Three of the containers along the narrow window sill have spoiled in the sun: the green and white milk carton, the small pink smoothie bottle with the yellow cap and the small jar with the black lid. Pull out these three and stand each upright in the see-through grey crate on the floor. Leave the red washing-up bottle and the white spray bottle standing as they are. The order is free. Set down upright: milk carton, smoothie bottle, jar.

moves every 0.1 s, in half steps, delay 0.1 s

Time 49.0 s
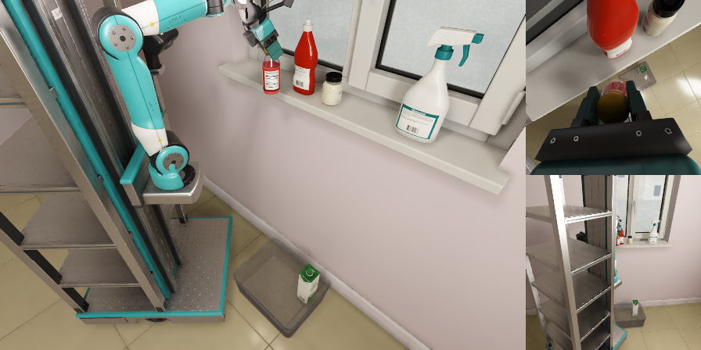C542 R508584478546587520538500408040e418550430

R518592434498526500500
R518594444498524500500
R517598448500524500500
R514596452500522500500
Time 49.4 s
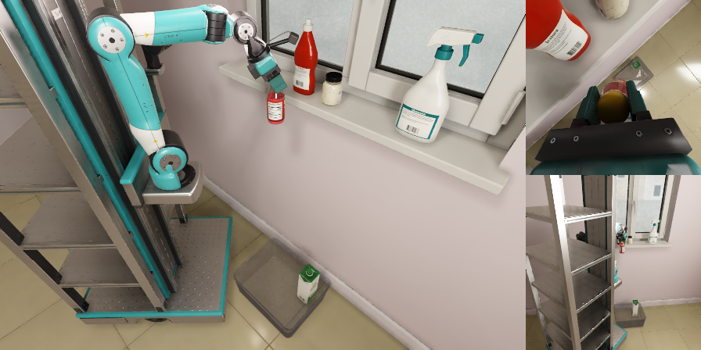C542 R512603463549586510519500402040e415550430

R514600452500520502500
R516602452500518502500
R513600456500518500500
R511600457500518500500
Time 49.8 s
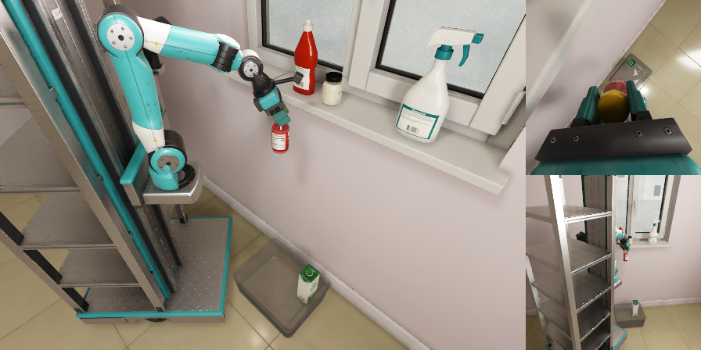C542 R516625453550587502504500400040e422549434

R513602458500518500500
R513604458500518500500
R511602459498518500500
R509602459498516502500
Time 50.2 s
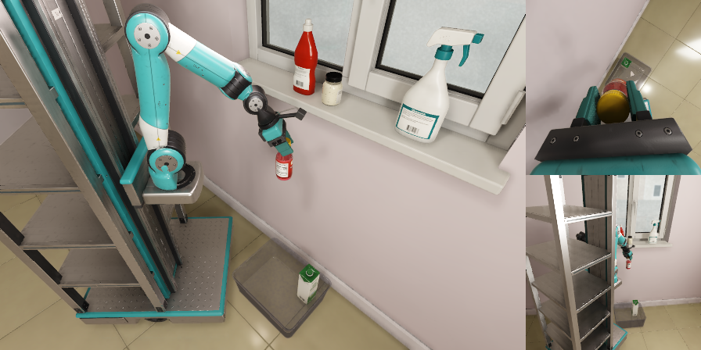C542 R518647443550586496491501400040e437550437

R508600461500516500500
R508602461500516500500
R508604461500516500500
R507606458500516502500
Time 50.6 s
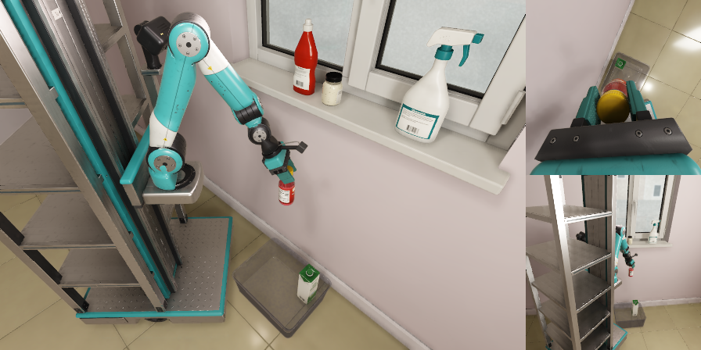C542 R520669434549586489479500402040e460557439

R506602460500516500500
R504604462500516500500
R504604462500514500500
R504602462500514500500
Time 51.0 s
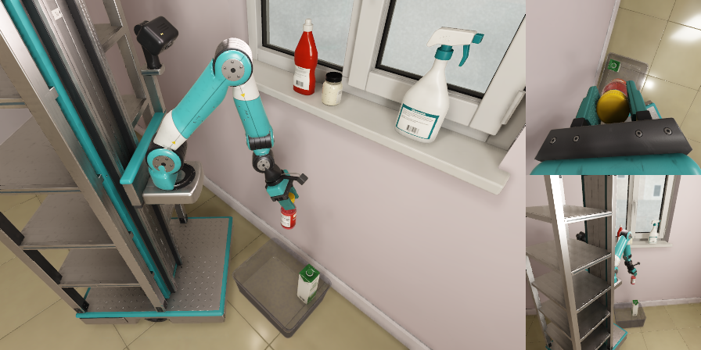C542 R522693426547586484467500406040e484573437

R502604462500514502500
R502602464500514502500
R502606464500516500500
R502604464500516500500
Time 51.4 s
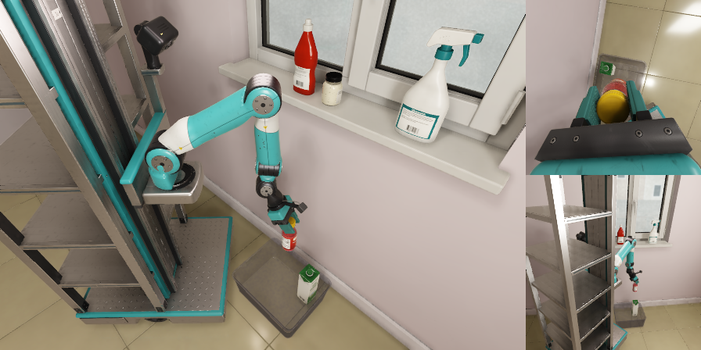C542 R523716417545587479457500410040e501595433

R501602465500514500500
R499604465500514500500
R499602467500514500500
R499606467500516500500
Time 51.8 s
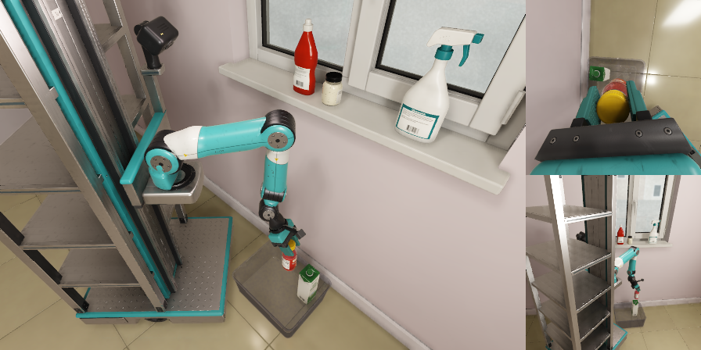C542 R523739410543587474447500415040e510619427

R500606469500516500500
R500604469500516502500
R500602471500514502500
R499606473500514500500
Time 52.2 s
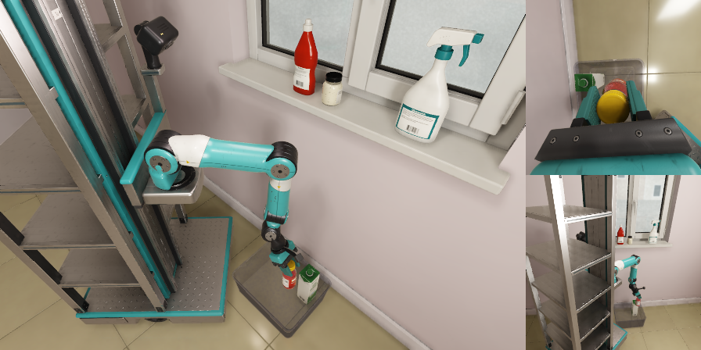C542 R523762402539587469438500422040e511642423

R498604479500514500500
R497608483500512500500
R499602487500508500500
R499592494500504500500
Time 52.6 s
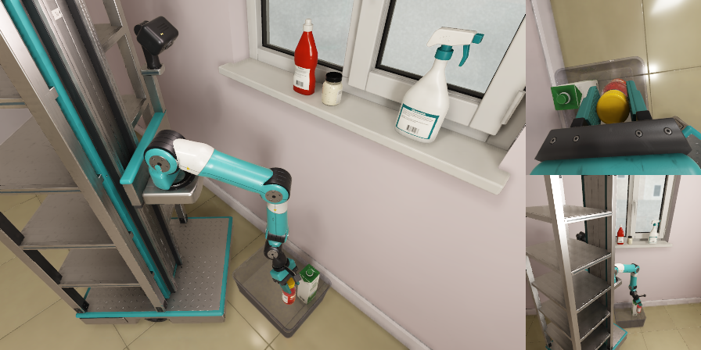C542 R523786397536587465430500429040e506666421

R500570498500502500500
R500548500
R502520502
R500504502
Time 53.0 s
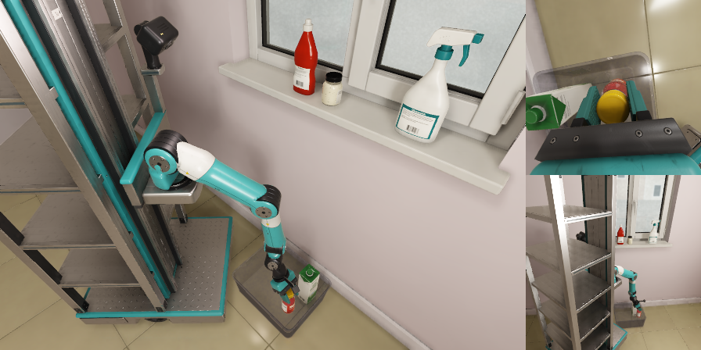C542 R523803396535587464428500430040e498683422

hold
hold
R500502500e504502499
R500514500e504512499
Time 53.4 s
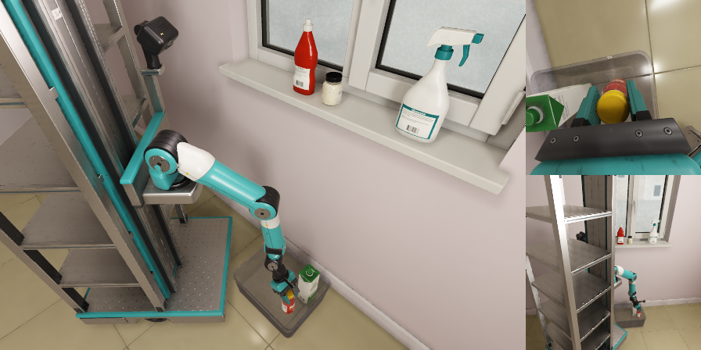C542 R523803396535587464428500430040e498683422

R500528500e502528498
R502538500e500540500
R500550500e494552501
R500546500e496548501
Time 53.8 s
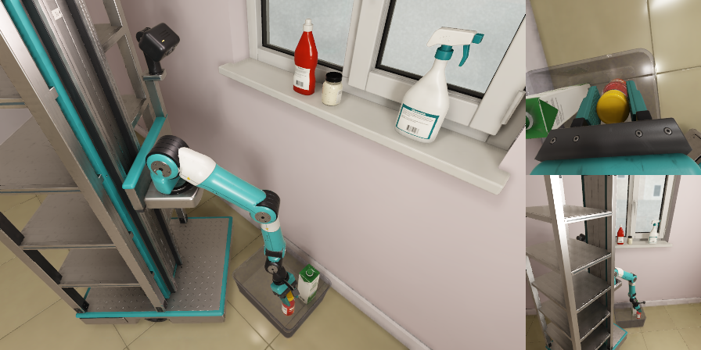C542 R523809396535587464428500430040e498689422

R500544500e498544500
R500540500e502540500
R498540502e502540500
R500538500e502538500
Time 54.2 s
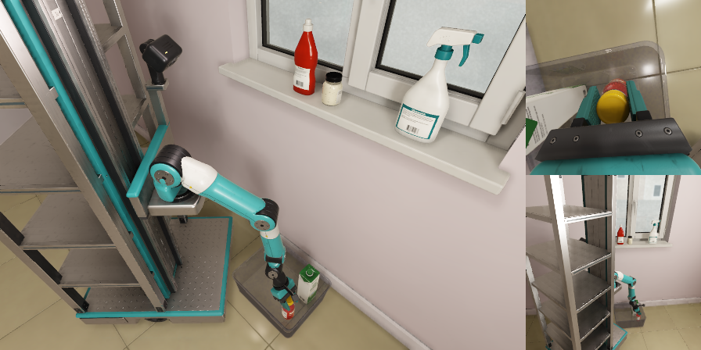C542 R523820396535587464428500430040e497700422

R500540500e500540500
R500536500e502538500
R500534500e504532499
R500524500e511524498
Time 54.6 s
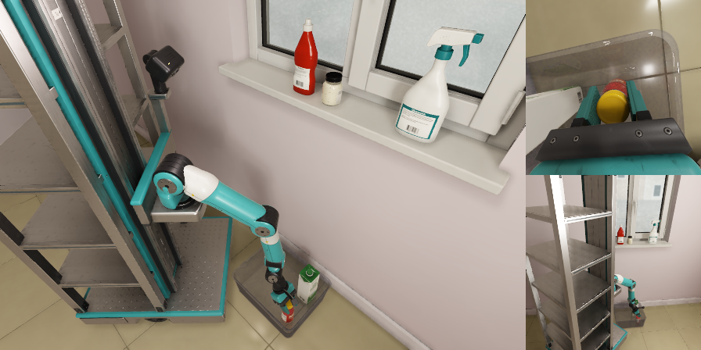C542 R523828396535587464428500430040e497708422

R500510500
hold
hold
hold
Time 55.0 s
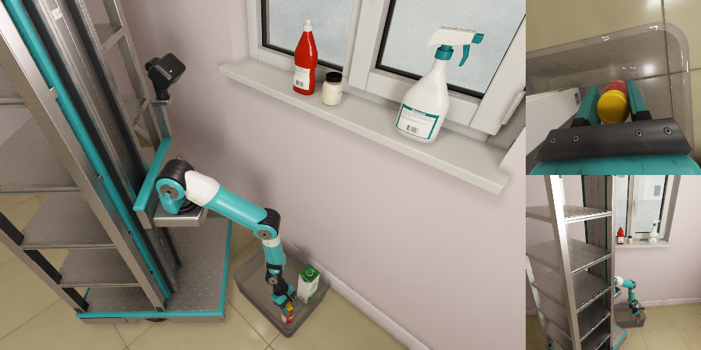C542 R523831396535587464428500430040e499711422

hold
R500498500
hold
hold
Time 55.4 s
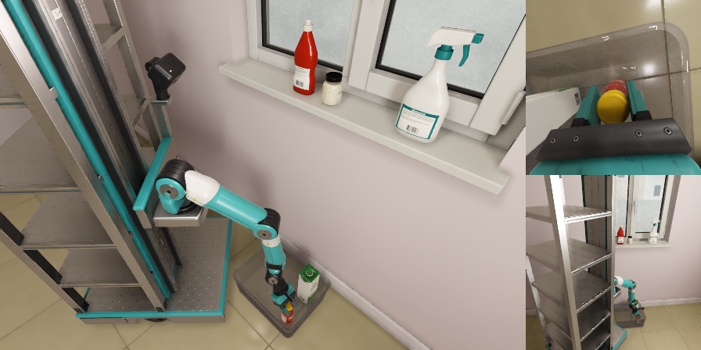C542 R523831396535587464428500430040e499711421

hold
R500500500500500500520
hold
hold
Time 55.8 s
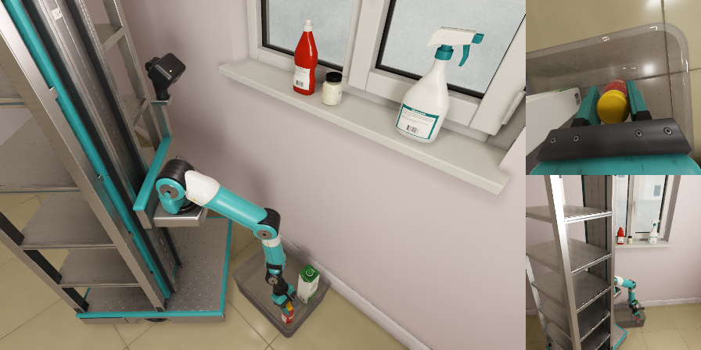C542 R523831396535587464428500430041e499711421

hold
hold
R500486502
R498464502
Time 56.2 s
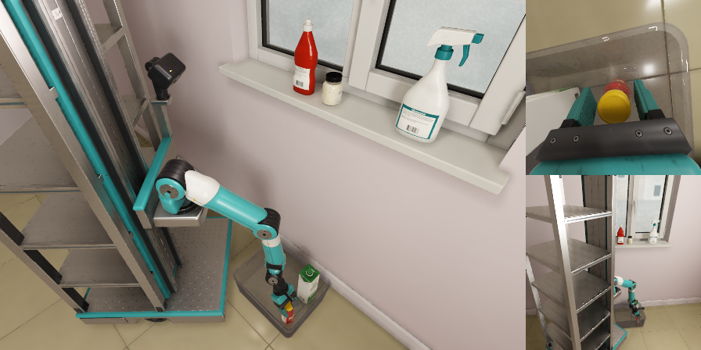C542 R523831396535587464428500430060e499711421

R498434502
R498410502
R500396502
R500394502
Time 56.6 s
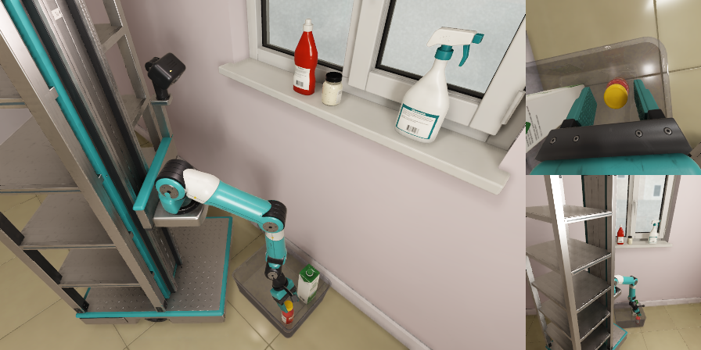C542 R522818397535587464429500430060e505697421

R500392502
R500394500
R500390500
R500394500
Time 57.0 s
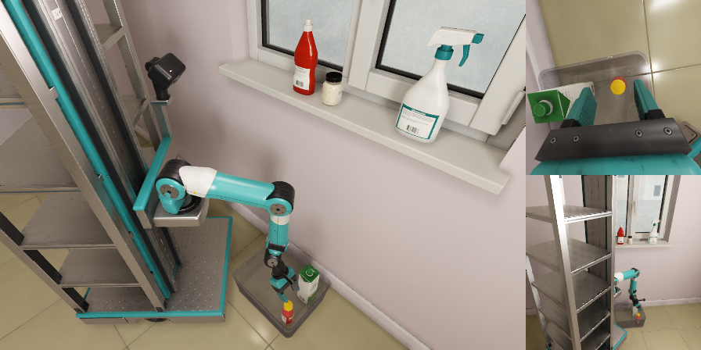C542 R522794397535587464429500430060e511674421

R500392500
R500396500
R500394500
R500398502
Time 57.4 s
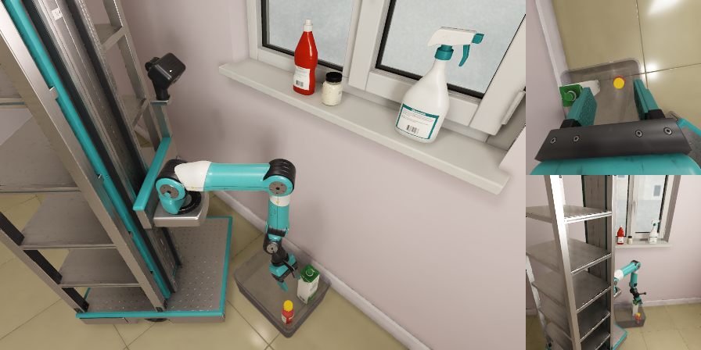C542 R522771397535587464429500430060e510651421

R500412502
R500438500
R500466500
R500488500
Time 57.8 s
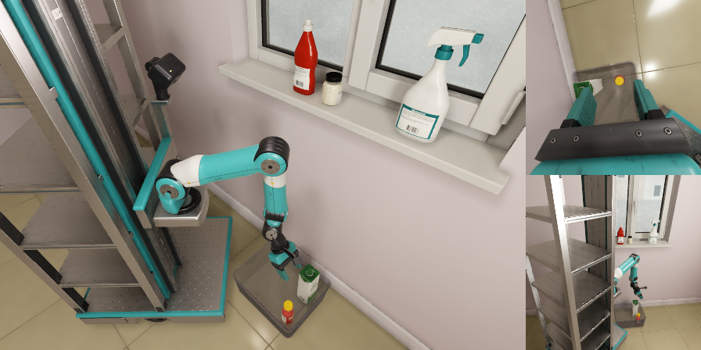C542 R522753397535587464429500430060e504632422

hold
hold
R501480504500496500500
R503456513500492500500
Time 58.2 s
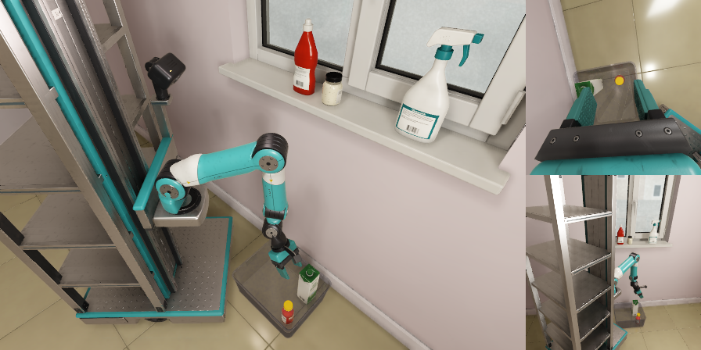C542 R522751398535587464429500430060e504631422

R506432522498486498500
R508412528498482498500
R508398532500480498500
R508396532500480500500
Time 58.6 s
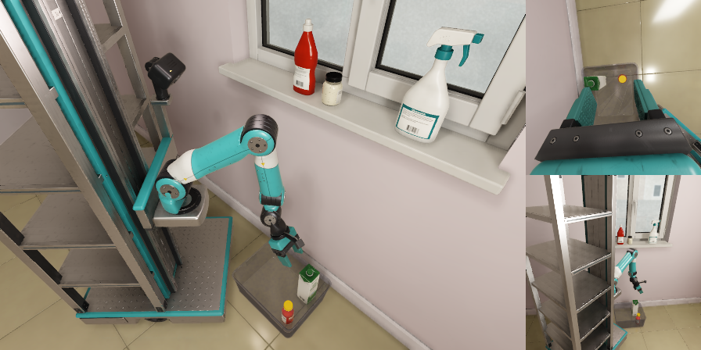C542 R523734403540586468437500422060e496617425

R508396532498478500500
R509394533498478498524
R508396532498478498500
R507396534500478498500
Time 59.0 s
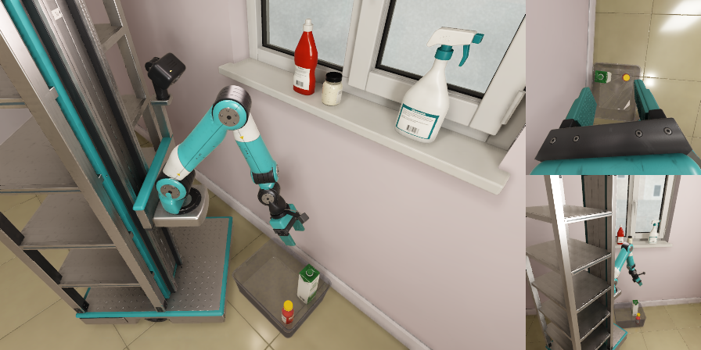C542 R525711410545585474450500413072e479598429

R507394534500478498500
R509396535500478498500
R509392535498476498500
R509394533498476500500
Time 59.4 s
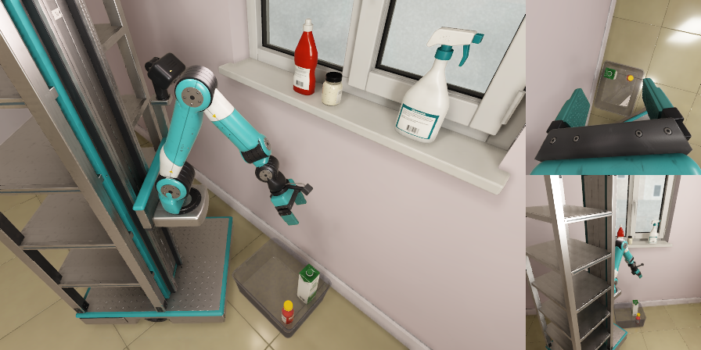C542 R526688417550585482466500406084e457585432

R507396534500476500500
R507398534500478498500
R509394535501478496500
R511394535500476498500
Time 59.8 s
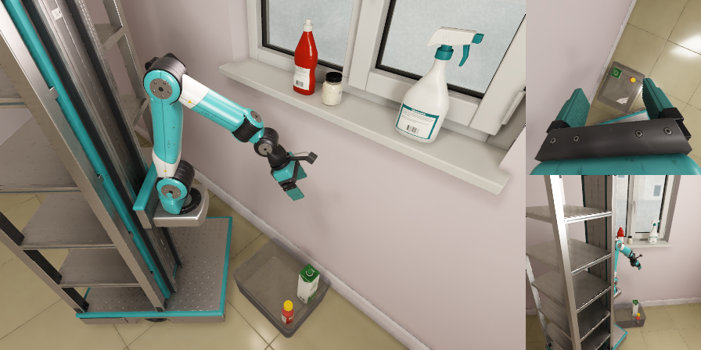C542 R528665425554584491483500401084e438580434

R509398535500476498500
R509396537500476498500
R511396537500478498500
R514398540500478498500
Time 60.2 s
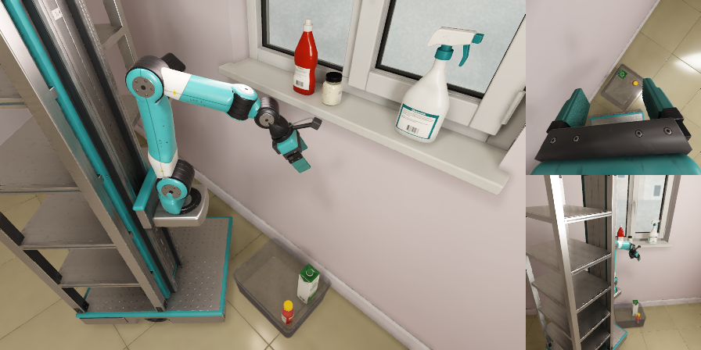C542 R529642433556583501501500400084e428579434

R516400542500478498500
R515398544500478498500
R519404547500478498500
R522406552500478498500
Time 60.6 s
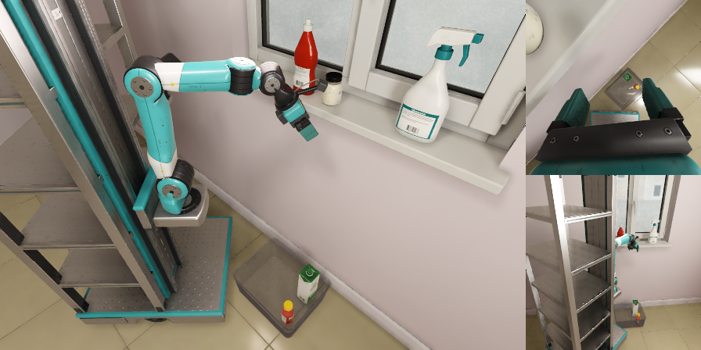C542 R532620442556582510517500401084e426578434

R527410557500480498500
R528414559502484498500
R530424560502486498500
R528434553501488496500
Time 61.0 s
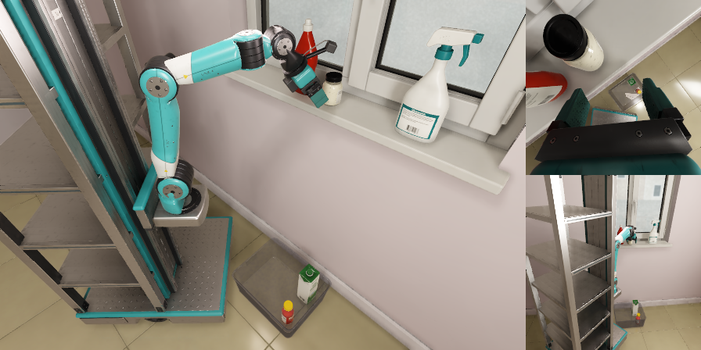C542 R538600454555582518531500405084e435579435

R522454539500492498500
R513472525502496498500
R509486514
R505492507500498498500
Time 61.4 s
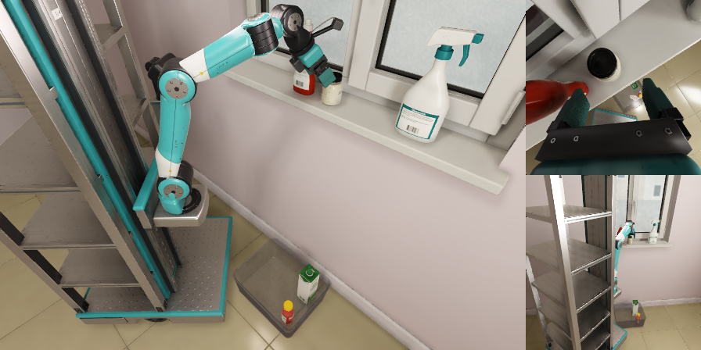C542 R542591462555581521536500407084e445581436

R501498504
R500498502
hold
hold
R509514506
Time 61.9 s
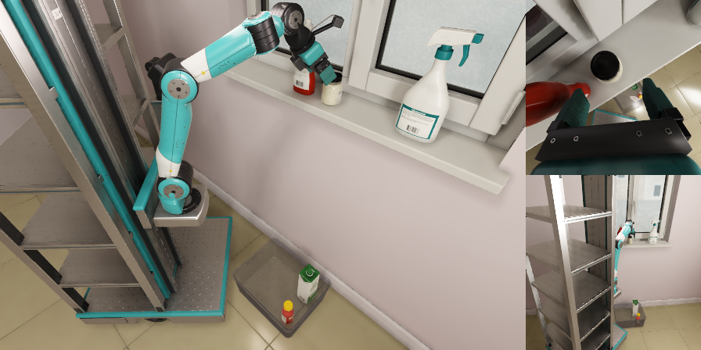C542 R542591462555581521536500407084e447581436

R522528513
R531540519
R537542520500500500496
R538540522
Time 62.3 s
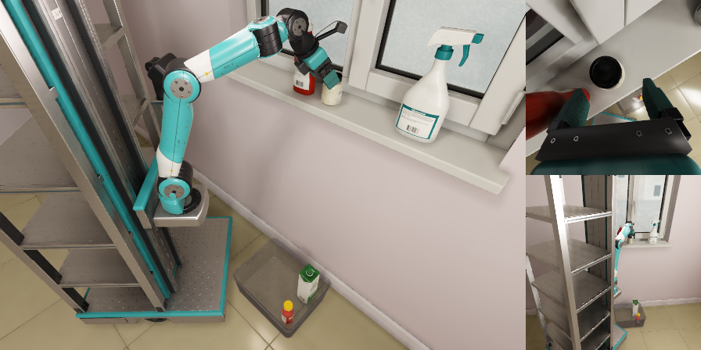C542 R546596465555581521536500407084e448582438

R537532520
R531524517500500500496
R526520514
R512510509
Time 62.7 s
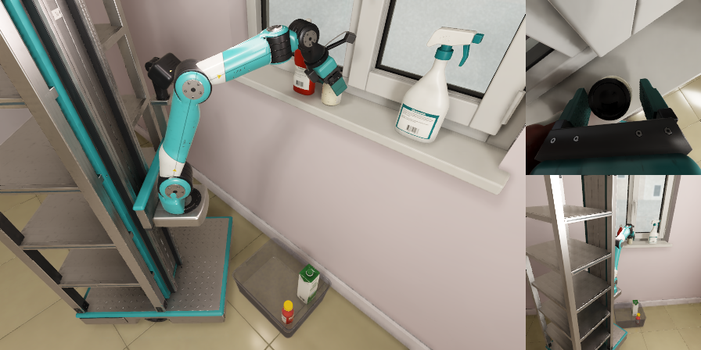C542 R554603469555581521536500407076e454584440

R504502503
hold
R500500500500500500496
hold
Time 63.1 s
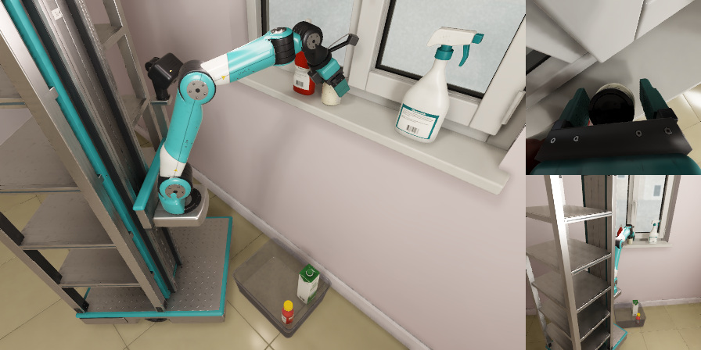C542 R556605470555581521536500407076e456585440

R500500500500500500496
hold
R500500500500500500496
hold
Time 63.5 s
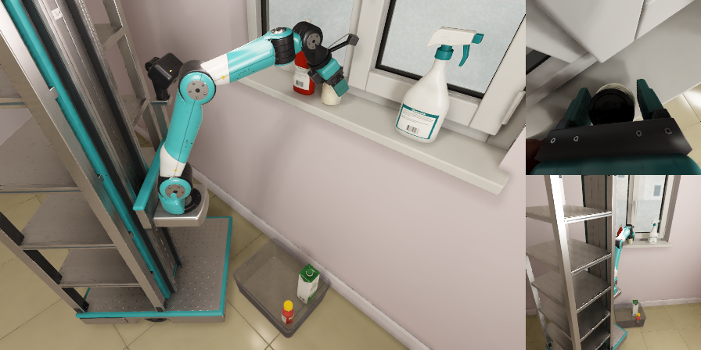C542 R556605470555581521536500407068e456585441

R500500500500500500496
hold
R500500500500500500496
hold
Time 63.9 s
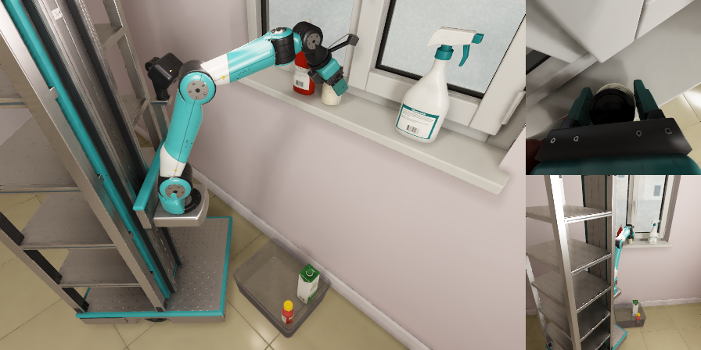C542 R556605470555581521536500407060e456585441

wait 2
R493482494500502500500
R485466485500504500500
R463464462500508500500
R445476441500514500500
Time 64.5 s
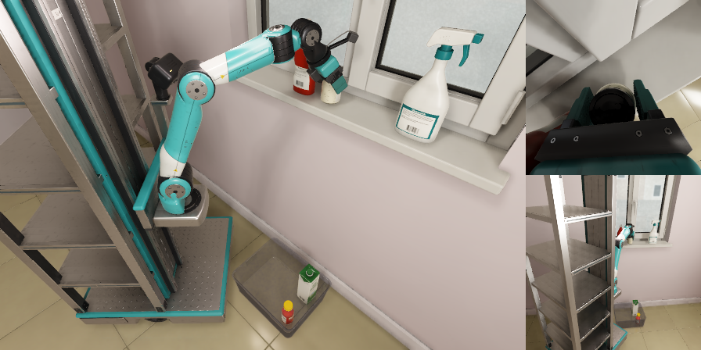C542 R554601468555581521535500406059e455584440

R427484427500520500500
R424502423500524500500
R430530424500526500500
R437558432500526502500
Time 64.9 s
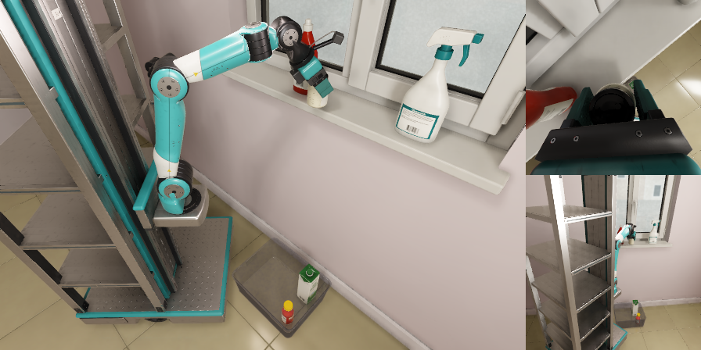C542 R541599454558581513522500402059e438580436

R452582447500524502500
R464596460500522500500
R474602470498520500500
R479608475498520502500
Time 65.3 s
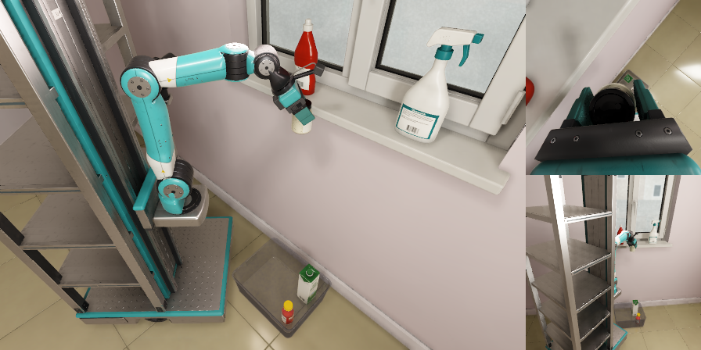C542 R530615442559581503505501400059e423578434

R483606482500520502500
R487608485500520500500
R488610487500518500500
R490608490500516502500
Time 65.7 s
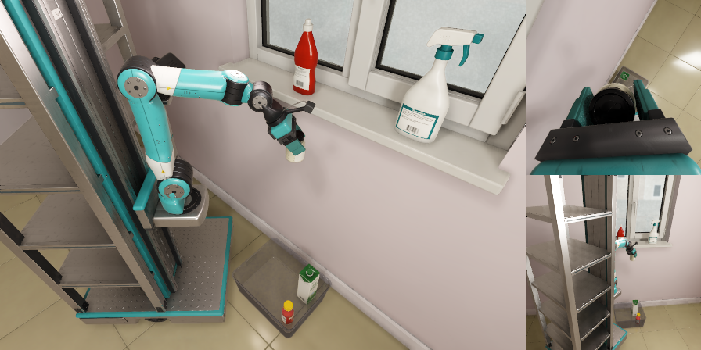C542 R526639437559581494489500401059e422578434

R492608490500516502500
R492610490500516500500
R493612492502516500500
R493610494502516500500
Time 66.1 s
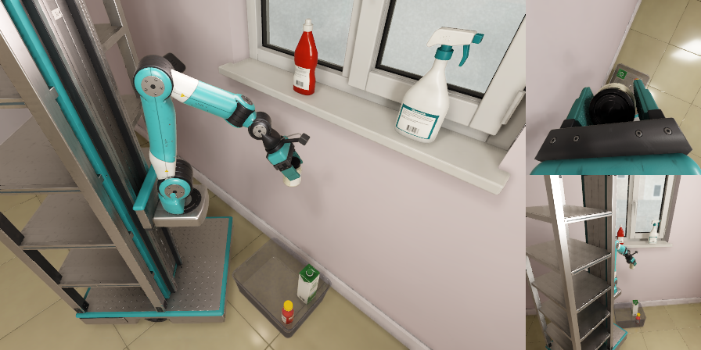C542 R525664435557581486477500403059e433579436

R493612492500516500500
R493610492500516500500
R495610493500514502500
R493610492500514502500
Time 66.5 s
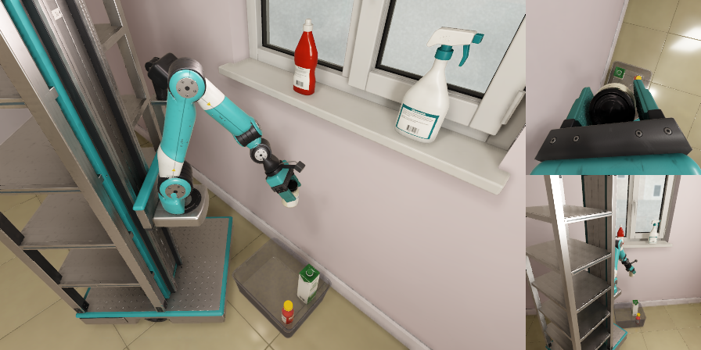C542 R524688433556581480466500406059e453583440

R493606494500512500500
R493608494500512500500
R493608494500512500500
R493608494500512500500
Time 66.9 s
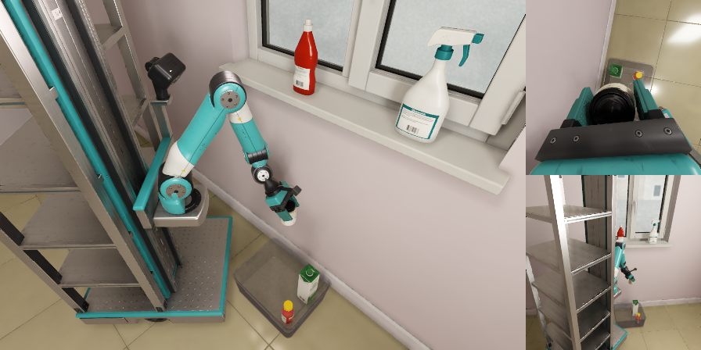C542 R522712432553581475457500410059e477597448

R491608494500512500500
R491608494500512500500
R491610494500510502500
R491610494500510502500
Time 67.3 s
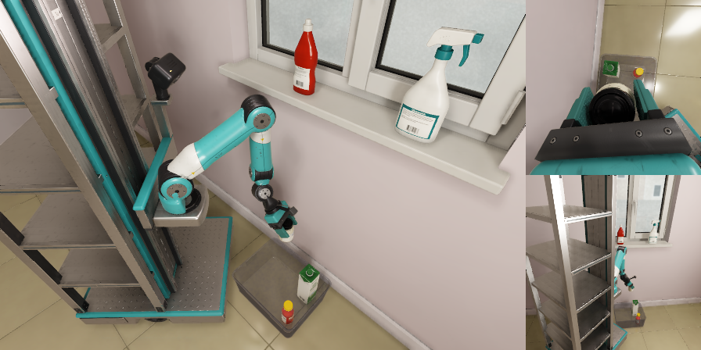C542 R521736430551581470449500414059e496621456

R491608494500512500500
R491610494500512500500
R491608496500512500500
R488608498500512500500
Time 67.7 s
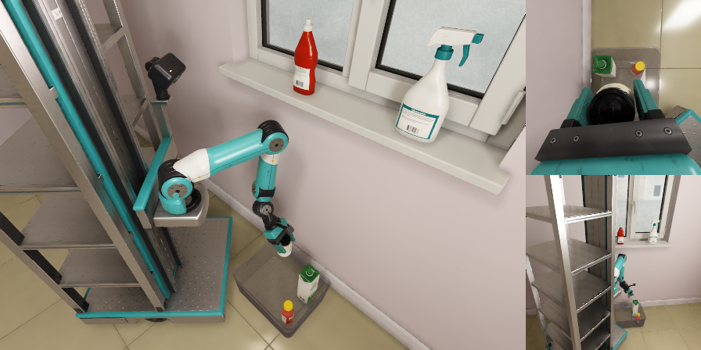C542 R519761429548581466442500419059e506648461

R489608496500512500500
R489608496500512500500
R490606498500512500500
R492606498500512500500
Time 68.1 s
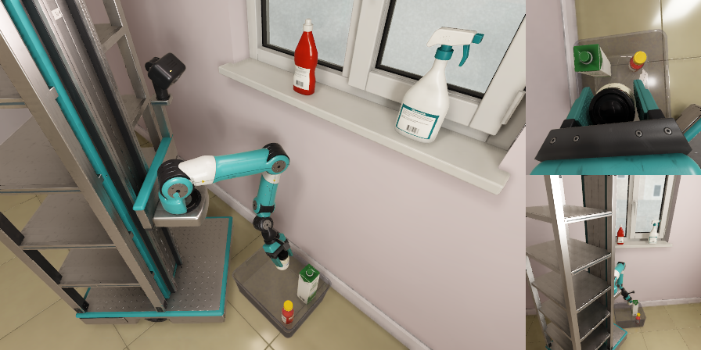C542 R517786428544581461434500425059e507673464

R492608498500510500500
R494608501502506500500
R496604501502504500500
R498592500
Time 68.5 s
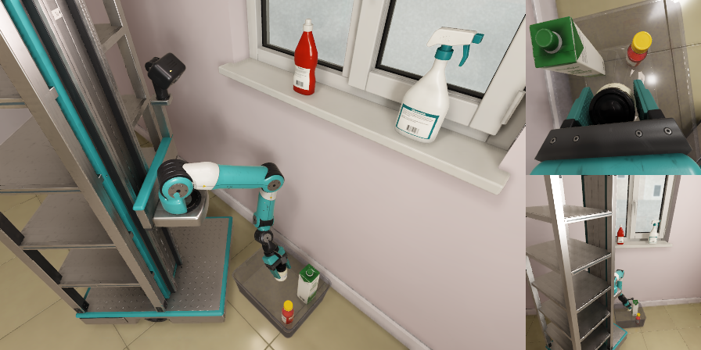C542 R516810428542581458429500430059e502696463

R498574502
R500548502
R500520502
hold
